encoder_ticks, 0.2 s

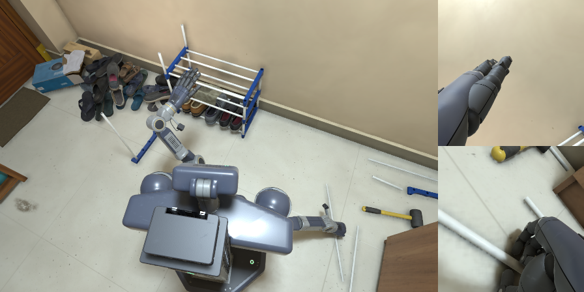R joints 76 19 -3 38 -13 -21 21, 200 -651 -5, 0 0 -100, 13 -99 0, 13, tips 17 27 107, 17 66 107, 6 43 75, -10 40 66, -21 39 59. L joints -11 52 34 114 38 -86 -33, 556 170 682, 74 -40 -54, -47 26 -84, 29, tips 56 -104 74, 27 -143 97, 4 -153 102, -18 -145 97, -40 -123 85. Torso joints 19. Base. Camera -182 -112 1586, 46 12 -88, 16 -98 -5
2916,2266,2010,2481,1896,1806,2284,13,17,27,107,17,66,107,6,43,75,-10,40,66,-21,39,59,1919,2634,2439,3340,2482,1066,1673,29,56,-104,74,27,-143,97,4,-153,102,-18,-145,97,-40,-123,85,19,0,0,2048

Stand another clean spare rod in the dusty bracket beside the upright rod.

2915,2269,2012,2470,1890,1813,2290,13,17,27,107,17,67,108,7,44,74,-10,41,65,-21,39,59,1919,2634,2439,3340,2481,1067,1673,29,56,-104,74,27,-143,97,4,-153,102,-18,-145,98,-40,-123,85,19,0,0,2048
